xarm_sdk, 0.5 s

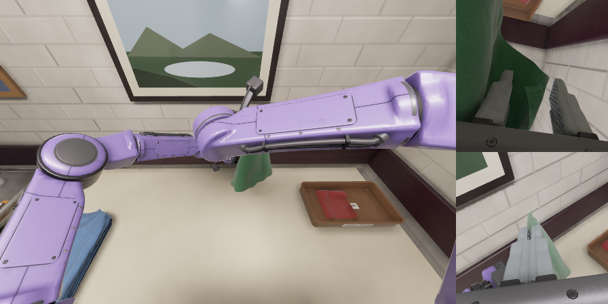R 523 -79 514, 81 -45 -37, -49 -87 0, 2. L 595 -100 311, 11 -93 -34, 99 12 0, 44. Base. Head 0 43. Camera 133 0 758, 73 0 -68, 0 -100 0
right.set_servo_cartesian([522.8, -79.5, 513.9, 179.3, -68.1, -28.4])
right.set_gripper_position(21)
left.set_servo_cartesian([595.0, -100.2, 310.7, -179.7, 70.1, 97.0])
left.set_gripper_position(400)
base.move(0.0, 0.0, 0.0)
head.move(0.1, 43.0)

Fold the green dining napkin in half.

right.set_servo_cartesian([522.6, -79.1, 514.0, 179.3, -68.2, -28.3])
right.set_gripper_position(46)
left.set_servo_cartesian([594.9, -100.0, 310.8, -179.8, 70.1, 97.0])
left.set_gripper_position(8)
base.move(0.1, 0.0, 0.0)
head.move(0.0, 43.0)
